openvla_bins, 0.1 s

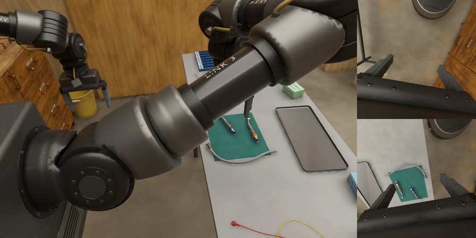R 133 -11 730, 8 76 65, -99 11 -1, 110. L -292 -46 854, 8 75 65, -99 11 -1, 110. Camera 1542, -8 -75 -65

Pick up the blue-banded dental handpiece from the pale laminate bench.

128 133 132 128 128 128 255 128 133 132 128 128 128 255
